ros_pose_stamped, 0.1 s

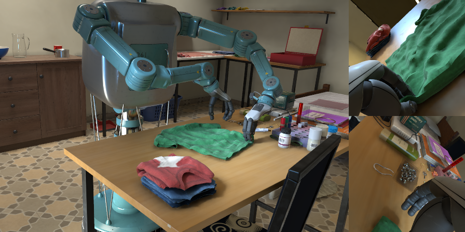R 369 207 52, -2 -4 -100, 40 91 -5, 45, tips 15 17 124, 21 77 125, 4 77 125. L 550 183 18, 1 -7 -100, -13 99 -7, 0, tips 16 -44 122, 21 -59 125, 4 -54 123. Base. Camera 1246 -840 440, -71 64 -28, 66 75 4
right_pose: {position: {x: 0.3687, y: 0.2071, z: 0.0521}, orientation: {x: -0.205, y: -0.978, z: 0.022, w: 0.004}}
right_gripper: {position: 0.0448}
right_thumb: {thumb_x: 0.0154, thumb_y: 0.0168, thumb_z: 0.1243}
right_index: {index_x: 0.0213, index_y: 0.0765, index_z: 0.1254}
right_middle: {middle_x: 0.0039, middle_y: 0.0767, middle_z: 0.1251}
left_pose: {position: {x: 0.5503, y: 0.1831, z: 0.0179}, orientation: {x: -0.067, y: 0.997, z: -0.037, w: 0.001}}
left_gripper: {position: 0.0000}
left_thumb: {thumb_x: 0.0163, thumb_y: -0.0444, thumb_z: 0.1217}
left_index: {index_x: 0.0212, index_y: -0.0586, index_z: 0.1250}
left_middle: {middle_x: 0.0044, middle_y: -0.0542, middle_z: 0.1228}
base: {forward: 0.0000, left: 0.0000, turn_left: 0.000}

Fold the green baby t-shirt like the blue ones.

right_pose: {position: {x: 0.3687, y: 0.2071, z: 0.0501}, orientation: {x: -0.205, y: -0.978, z: 0.022, w: 0.004}}
right_gripper: {position: 0.0449}
right_thumb: {thumb_x: 0.0156, thumb_y: 0.0166, thumb_z: 0.1243}
right_index: {index_x: 0.0212, index_y: 0.0761, index_z: 0.1254}
right_middle: {middle_x: 0.0040, middle_y: 0.0762, middle_z: 0.1250}
left_pose: {position: {x: 0.5504, y: 0.1832, z: 0.0180}, orientation: {x: -0.067, y: 0.997, z: -0.037, w: 0.002}}
left_thumb: {thumb_x: 0.0185, thumb_y: -0.0666, thumb_z: 0.1104}
left_index: {index_x: 0.0199, index_y: -0.0390, index_z: 0.1166}
left_middle: {middle_x: 0.0046, middle_y: -0.0508, middle_z: 0.1208}
